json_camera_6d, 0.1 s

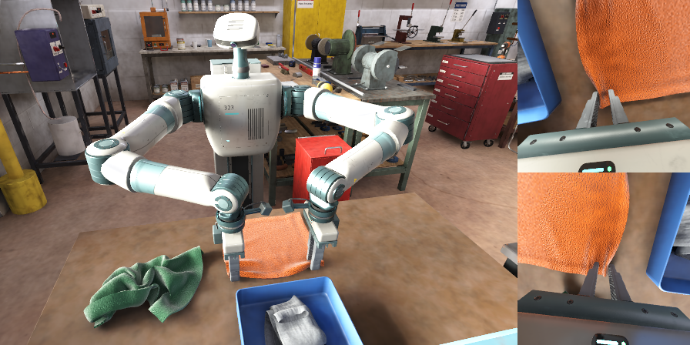R -65 263 813, 0 84 54, 15 54 -83, 24. L 151 245 847, -2 84 54, -16 -54 83, 24. Base. Camera 1499, 0 -87 -49
{"right": {"position": [-0.065, 0.263, 0.813], "rotation": [0.988, -0.080, 0.130, 0.153, 0.535, -0.831], "gripper": 0.024}, "left": {"position": [0.151, 0.245, 0.847], "rotation": [-0.987, 0.072, -0.142, -0.159, -0.539, 0.827], "gripper": 0.024}, "base": [0.000, 0.000, 0.000]}

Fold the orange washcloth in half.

{"right": {"position": [-0.065, 0.264, 0.817], "rotation": [0.988, -0.078, 0.131, 0.152, 0.546, -0.824], "gripper": 0.024}, "left": {"position": [0.151, 0.245, 0.852], "rotation": [-0.987, 0.073, -0.142, -0.159, -0.542, 0.825], "gripper": 0.024}, "base": [0.000, 0.000, -0.001]}
